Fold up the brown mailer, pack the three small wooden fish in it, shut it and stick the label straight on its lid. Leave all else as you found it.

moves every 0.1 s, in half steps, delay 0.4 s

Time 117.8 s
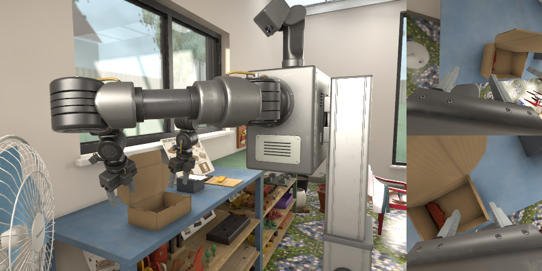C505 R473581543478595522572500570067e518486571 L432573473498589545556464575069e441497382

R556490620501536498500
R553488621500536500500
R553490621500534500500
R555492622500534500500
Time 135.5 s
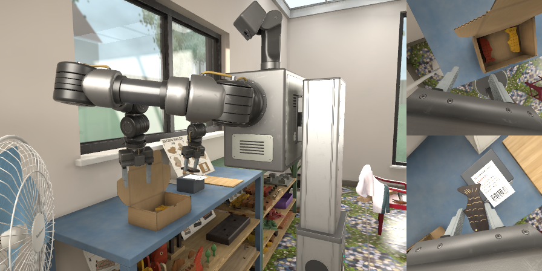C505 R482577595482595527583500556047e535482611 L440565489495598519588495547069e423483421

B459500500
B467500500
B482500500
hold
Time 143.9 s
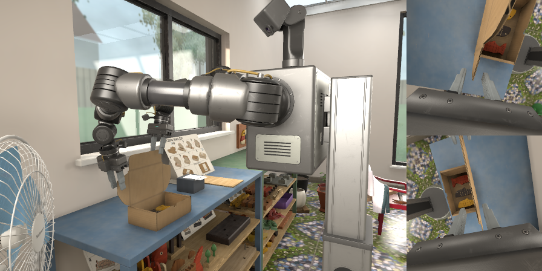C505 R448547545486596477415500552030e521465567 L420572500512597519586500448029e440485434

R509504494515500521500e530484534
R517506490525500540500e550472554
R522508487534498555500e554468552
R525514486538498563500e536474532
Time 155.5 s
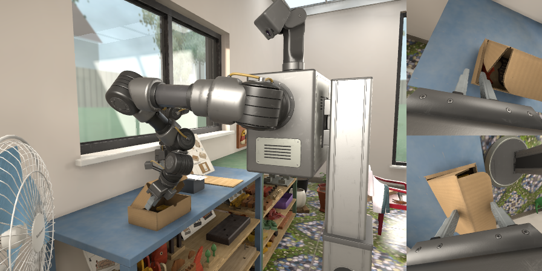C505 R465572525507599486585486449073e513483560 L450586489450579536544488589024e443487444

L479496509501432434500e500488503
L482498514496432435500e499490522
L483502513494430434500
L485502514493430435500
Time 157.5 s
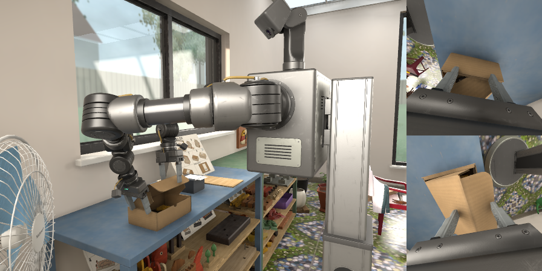C505 R466574524506599487585488448070e513484561 L440593499519593531414500552069e438503421

R495518504523500537493
R492516504524500538500e492502484
R493516502524498538493e488504476
R493516502521500535500e486508472
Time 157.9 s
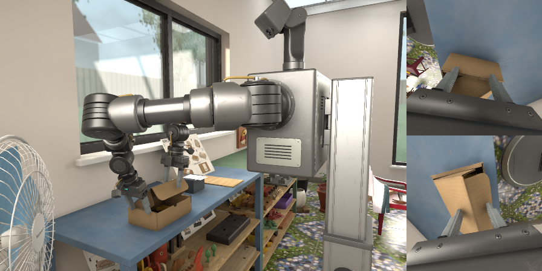C505 R467578525484599500585514449054e516485565 L440593499519593531414500552069e438503421

R497520500518500530497
R500524500514500525500
R504528498513498519500
R505530496509500514500
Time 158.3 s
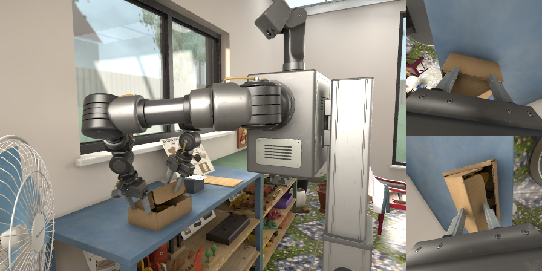C505 R466580525459590515577543454041e515485563 L440593499519593531414500552070e438503421

R507530498505500506500
R506522499492500487500
R507514498480500466524
R513510492471500452500
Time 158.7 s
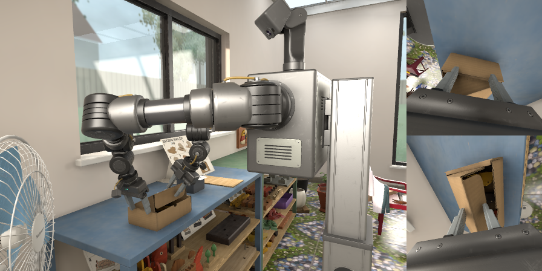C505 R467584525445580523569559459039e511489558 L440593499519593531414500552070e438503422

R522512487467500446540e521494543
R525514483468500452500e513504527
R522518484476500462500e507510515
R515524489482500474500
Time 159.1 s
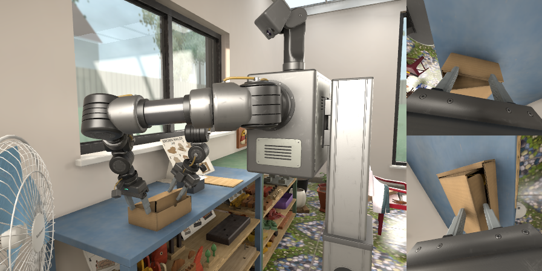C505 R469588524455587518575548455048e512492559 L440593499519593531414500552070e438503422

R509528494489500485500
R504526498494500491500
R503524500
R500516500
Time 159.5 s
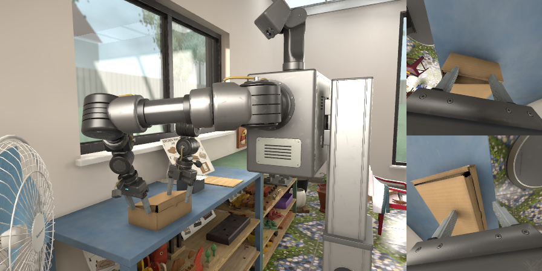C505 R473590521482598501584516449081e515492565 L440593499519593531414500552070e438503421

R499506502 L500510497
R499486502 L498490496
R501466508500500500500 L498468493499504502500
R514444542505500506500 L498454493501524508500e497456498
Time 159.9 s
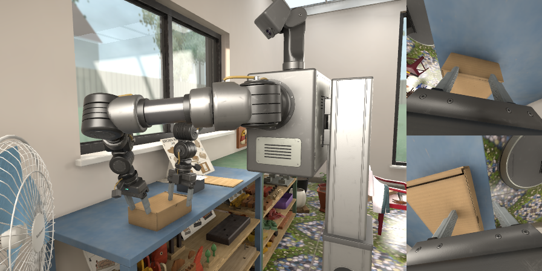C505 R474595520487599498585510449080e515496565 L440593499519593531414500552070e438503421

R534436579512502514500 L499456492504548515500e498450506
R545434605515502516500 L499462494506560519500e503450512
R546442613515502516460 L498466499506564519500e503458512
R547454616515502516460 L494472501504564518500e504462518
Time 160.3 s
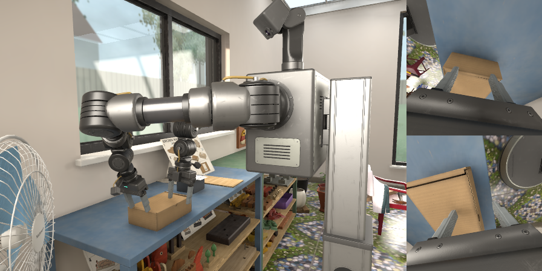C505 R474591522486599498585511449080e515494566 L440590498519593530415500553070e437501421

R550466618517502517460 L492474504504564518460e507464528
R554482619517500517500 L493480510504562518500e508466530
R556494623517500517465 L494486518506562519500e510470534
R557502626517502517500 L492490524506562519500
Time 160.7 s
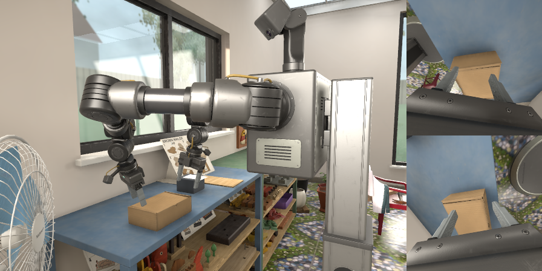C505 R482579542475597508582525449080e525483579 L439583497518595526444488582070e438492422

R555508622517502517500e607516571 L490494530504562518500
R551518614521500525500 L491496533506564519500
R545526602522498534500 L492498531506560519500
R537530582520498534500 L493496527504552515500
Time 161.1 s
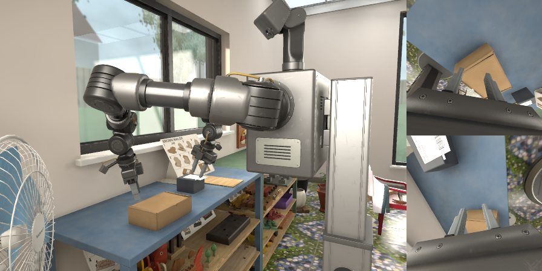C505 R492575566464591519578541453030e542480595 L438579499517596522485481597040e439486428

R530528564518500530500 L495496524503542512500
R521526550517498527500 L496498519503536510500
R515530548516498526500 L495500514504528508500
R505542554515498523500e621610497 L495500506502516504500
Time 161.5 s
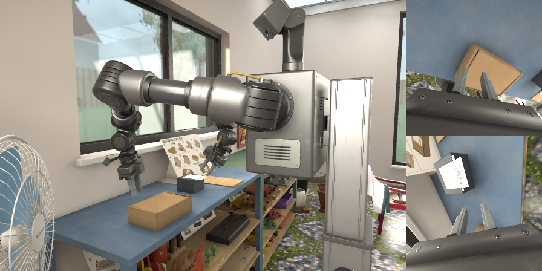C505 R501579587448580530569560459030e565487610 L436578505513597519528478593030e442482437

R498550560513500522500e584604487
R496540546510498517500
R495516521506498512500
hold
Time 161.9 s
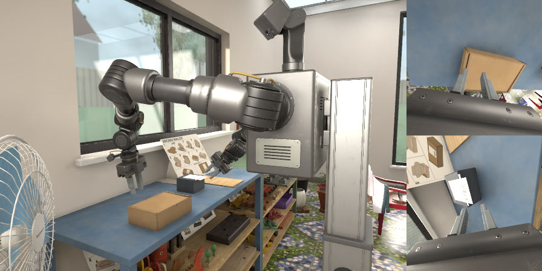C505 R505585598435566537557575467030e590505616 L435578509511598518550479584030e444480442

hold
R497500498
hold
hold
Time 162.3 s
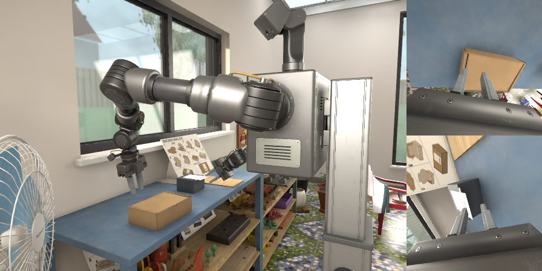C505 R505591605429558541550582472030e602518614 L435578509511598518551479583030e444480443

R500500500 L502498501
R502500501 L503498500
hold
hold
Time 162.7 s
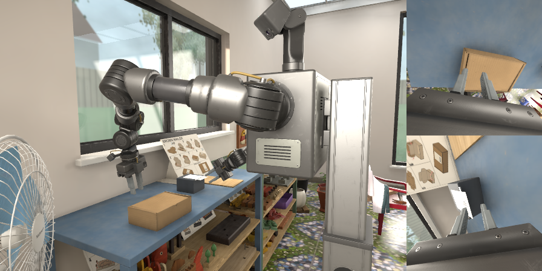C505 R505591605429557541550582472030e602519614 L435578509511598518551479584030e444480443

hold
R488500506
R476500512 L500500500
R468500516
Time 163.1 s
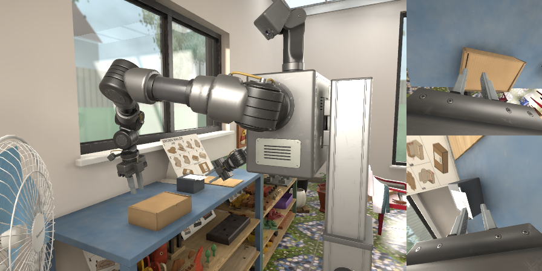C505 R505591605429557541550582472030e602519614 L435578509511598518551479584030e444480443

R467500518
R467498518500502500500
R471498516498502499470
R481500509
R492500504500500500500
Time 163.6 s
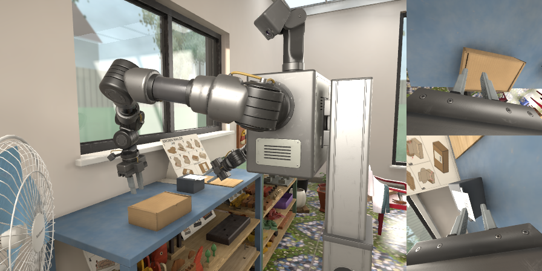C505 R501592607429557541550582472030e599519614 L435578509511598518551479584030e444480443

hold
R502500501
hold
R508518496
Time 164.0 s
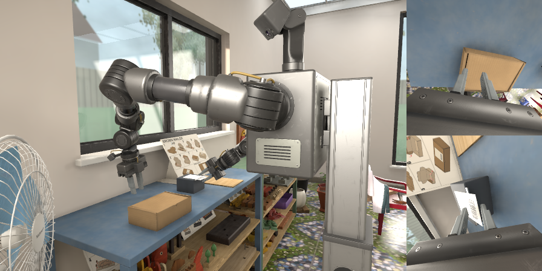C505 R496592610429558541550582471029e595518614 L435578509511598518551479584030e444480443

R525514486
R546504474
R559488466e539480504
R551468471
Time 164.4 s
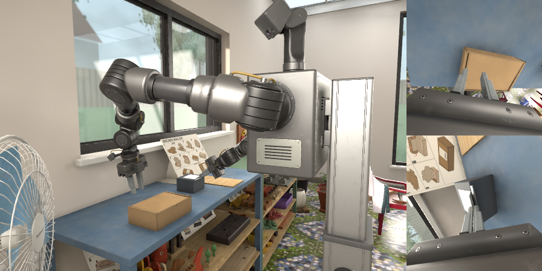C505 R495589611428555542548583472000e595518614 L435578509511598518551479584030e444480443

R518434486495500494500
R492416497493500490500
R471408492491500486500e447404511
R460418466490502480500e388396505
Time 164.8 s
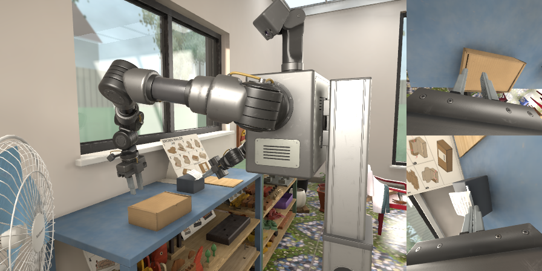C505 R501589607429557541549582472000e600518614 L435578509511598518551479584030e444480443

R450430439488502476500e343392487
R443452412486504475500e313402465
R441474395488504476500e308414441
R436486381491504481500e313424420
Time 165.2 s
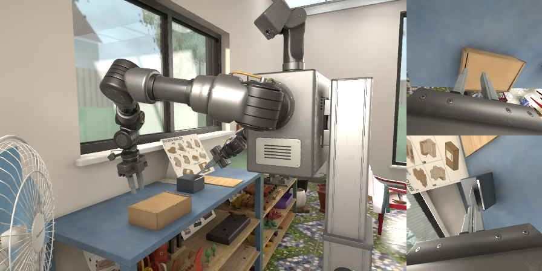C505 R502574605431562538553579469000e599505616 L435578509511598518551479584030e444480443

R437492380497502488500e328446407
R436500377501502496500e337452388
R435504378503502502500e350460373
R435508378504500508500e365458357
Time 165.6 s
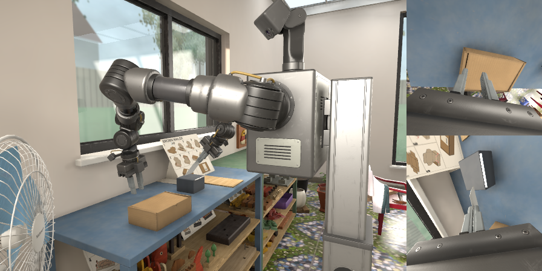C505 R492564589442574533563567462000e568487611 L435578509511598518551479584030e444480443

R435508378504500508500e382472352
R437506380504500508500e400474342
R437508380504500508500e417488345
R437508380504500508500
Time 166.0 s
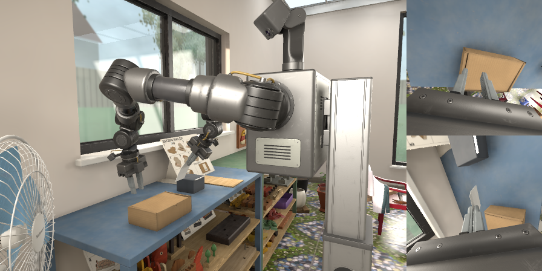C505 R481564569445577533566564460000e536477590 L435578509511598518551479584030e444480443

R445508393505500506500
R467504434
hold
R500500500
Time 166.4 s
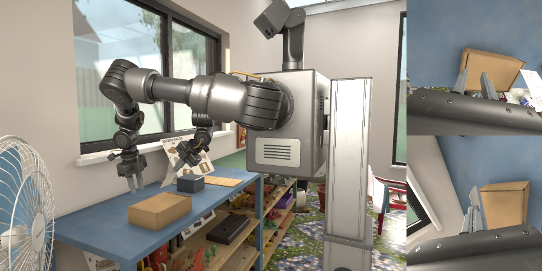C505 R467566542441572536562569462000e516472559 L435578509511598518551479584030e444480443

hold
hold
hold
R500498497
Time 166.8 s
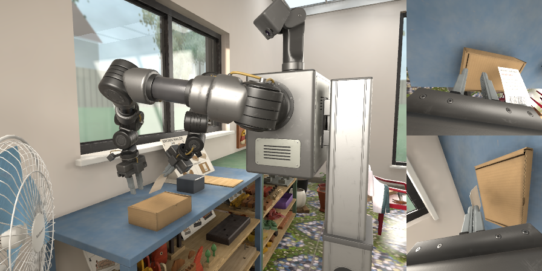C505 R459567527439570538560572464000e509475543 L435578509511598518551479584030e444480443

R501498498
R503498500
hold
hold
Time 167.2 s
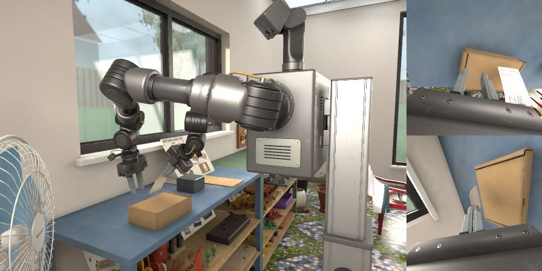C505 R459567528439570537560572464000e509476544 L435578509511598518551479584030e444480443

R496512502
R492526504
R491536509502502501500
R492538507 L502502507499500502500
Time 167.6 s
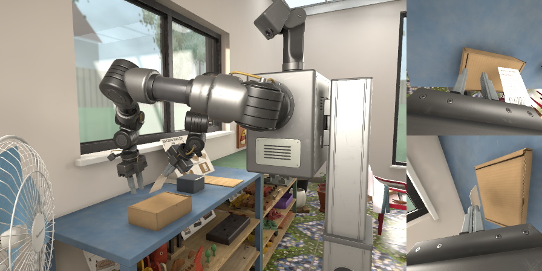C505 R460566527439570537560572464000e509475543 L435578509511598518551479584030e444480443

R509542494 L517508535496500505500
R527544483e488532472 L533516566493500510500
R537548480 L545524587491500513500
R531548485 L547528589489500515500
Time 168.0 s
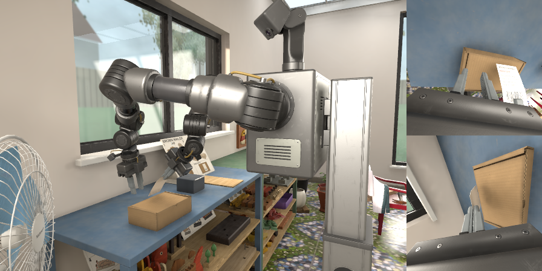C505 R458570528439570538560572464000e508479544 L435578509511598518551479584030e444480443

R521552488 L547538581487498515500
R513550489501500498500 L544544572485498517500e575554604
R508532493 L531544545489500512500e556560573
R504512498 L516538522e526554532
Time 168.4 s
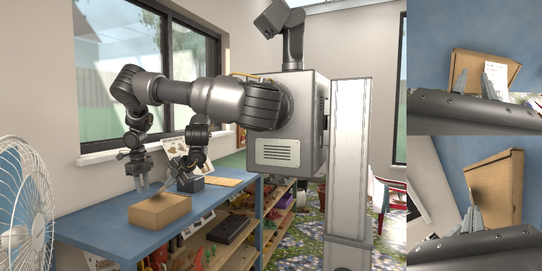C505 R462579526439569538559572464000e506486539 L440581519506599514552485584030e450482456

L502532504499500502500
L501532498
R498498499 L500516500
R500500500500500500515
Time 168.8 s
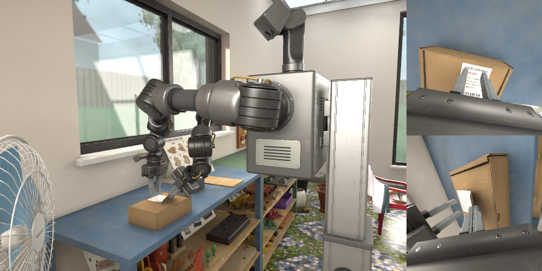C505 R465588524439569539559572464000e505494536 L448589534497600505552497585030e462492475

R500502500
hold
hold
R501500498
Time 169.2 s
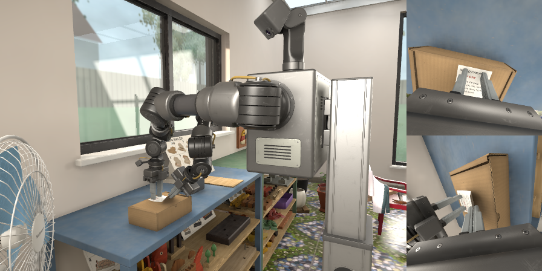C505 R465588524439569539559572464000e505494536 L449593534496600504552498585030e464496477

R513496492
R528492486498500499500 L500506500
R541486491492496497500 L503494500
R552482506489494495500 L509482494
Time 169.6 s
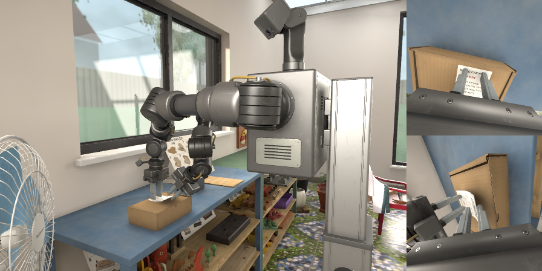C505 R465588524439569539559572464015e505494536 L449593534496600504552499585030e464496477

R561480539484492491500e520464581 L523482485
R564480569483494490500e538460624 L539496477
R562474588483494490500e560456655 L534516480
R559470592482494487500e585456671 L516526492
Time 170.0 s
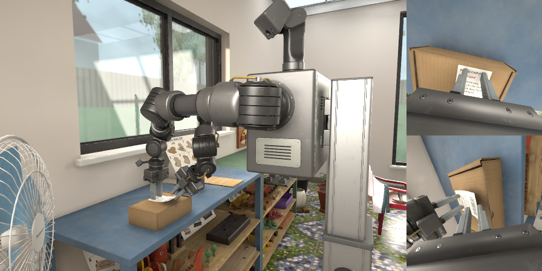C505 R470587522439570537560571463015e505493536 L449593534496600504552499585030e464496477

R554460592482492487500 L503522500
R551454589482494487540 L500508500
R545448587482496484540 L504494498
R538442587480496480540 L509480494
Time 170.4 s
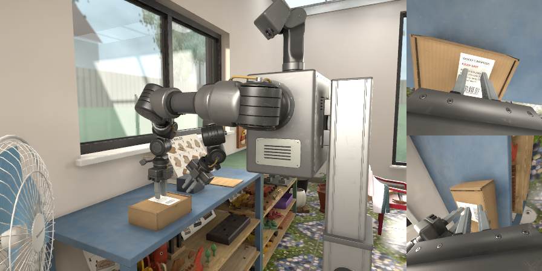C505 R482583533443577526566563459015e512485557 L455592530496600504552498585030e460494473

R536438583478496476540 L523482485
R535438578479498477540 L539494474
R526458549486498485540e583472536 L534516478
R510482520495500494540 L515526489
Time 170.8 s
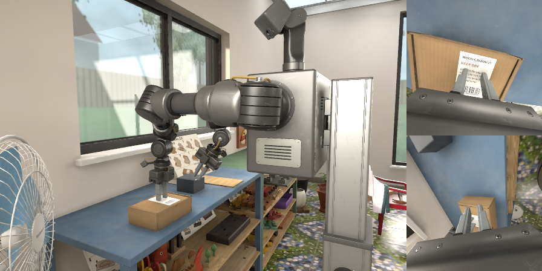C505 R492574551449585515573551455022e535477589 L455593530496600504552499585030e460495473

R498498503500500497531 L501524498
L498510499
R499502502500500500500 L500494497
L506478495
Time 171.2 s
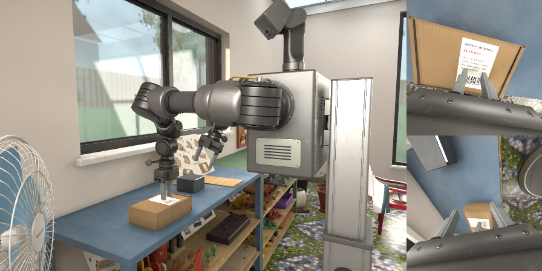C505 R499563565461592503580535451079e561471604 L461592527496600504552498585030e458493470

R500500500 L523480485
L540494475
L534518478
L515528489
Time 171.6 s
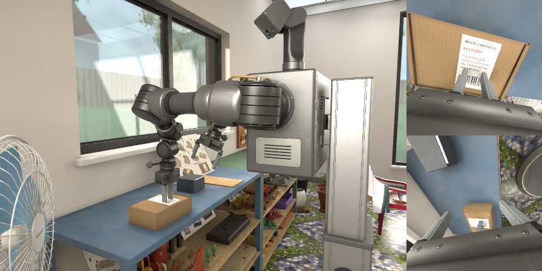C505 R498563565462593502580534451110e561470604 L462593526496600504552499585030e458494470

L501524498
L500508500
L500488497
L498464493501500498540
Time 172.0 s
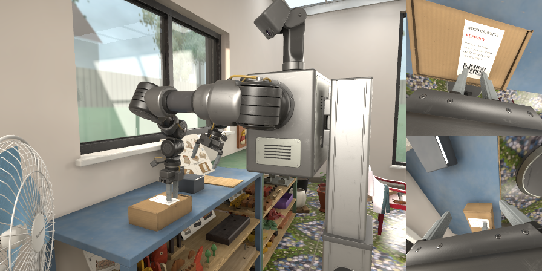C505 R499563565462592502580534451110e561470604 L467592523496600504552498585030e456493468

L487436481506500499540e479448465
L479424465510500500540
L470430446514500501540
L462444433514502501540
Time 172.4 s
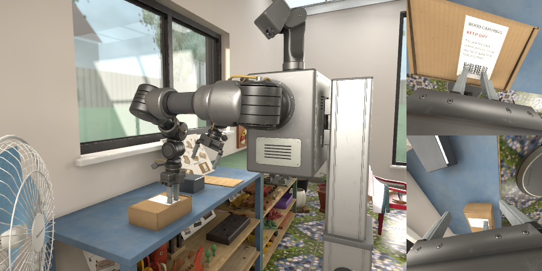C505 R499563565462592502580534451110e561470604 L468594522496600504552499585030e456494468

L458458425513502499540
L457462424513502499537
L457462424513502499500
L458462422513502499500e475476385
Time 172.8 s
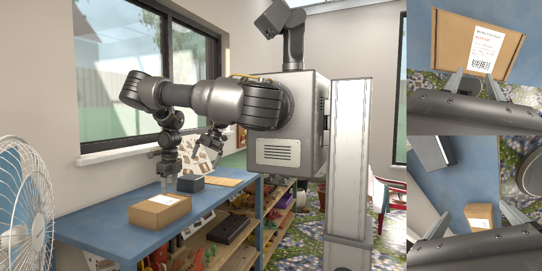C505 R499563565462592502580534451110e561470604 L465582518496600508552495585051e450484457

L458462422513500499500
L461464427510500500500
L473476453507500500500
hold
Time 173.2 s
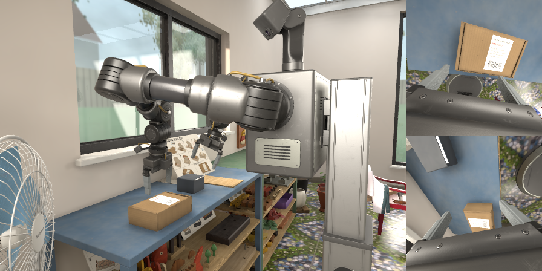C505 R498563565462592502580534451110e561470604 L457573503496598518553487584108e442479435

hold
L502500504
hold
hold
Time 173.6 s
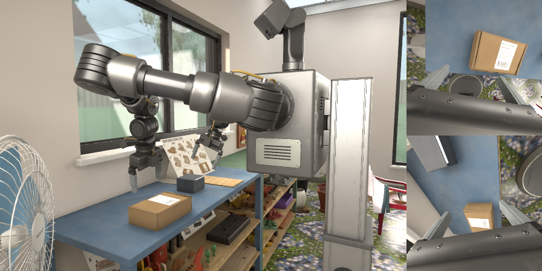C505 R498563565462592503580534451110e561470604 L449565488496596527554480582110e439475414

L500500497
L498500496
hold
hold
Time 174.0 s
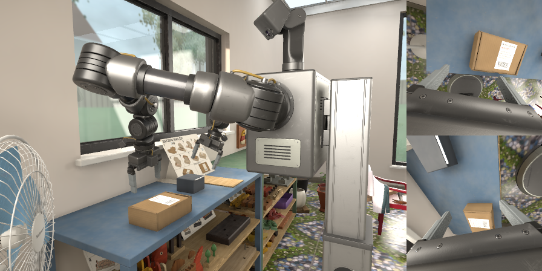C505 R498563566462592502580534451110e561470604 L449565488496596527554480582110e439475414

hold
hold
hold
hold
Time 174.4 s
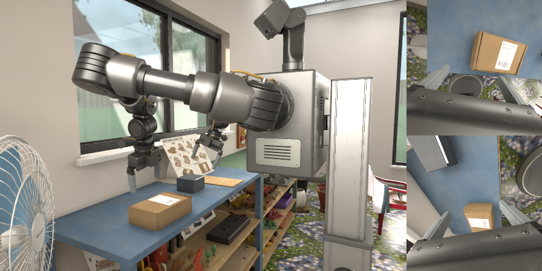C505 R498563565462592502580534451110e561470604 L448565487496596527554480582110e439475413

hold
hold
hold
hold
